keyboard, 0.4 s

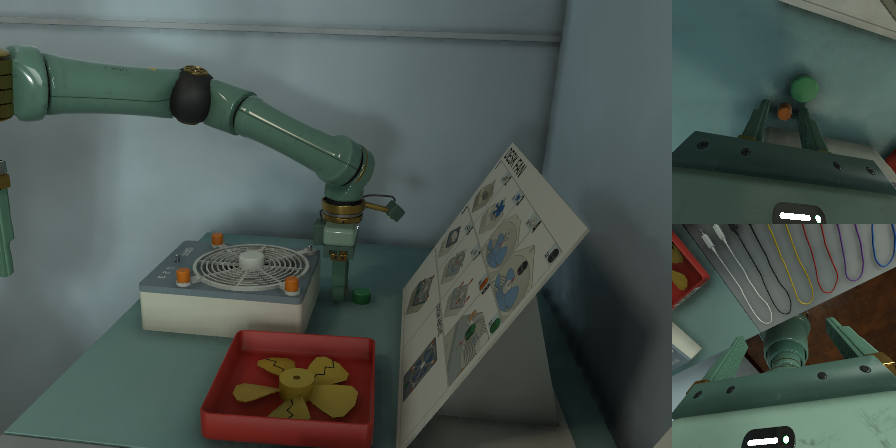R -293 191 401, 0 100 0, -37 0 -93, 110. L 20 411 910, 0 100 0, -11 0 -99, 40. Base. Camera 1205, 1 31 95, 100 -3 0

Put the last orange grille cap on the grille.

L> a1 x40
